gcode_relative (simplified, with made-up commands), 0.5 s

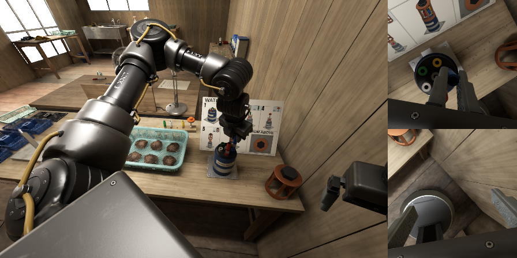R 369 -125 359, 19 -23 -95, 6 -97 25, 110. L 542 190 229, 38 -6 -92, -15 -99 0, 14. Head 40 41. Camera 115 55 633, 58 49 -65, 64 -76 0

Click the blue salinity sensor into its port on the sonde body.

T2 G91 G1 X-0.2 Y0.1 Z-0.9 A0.0 B0.0 C0.0 S0.3
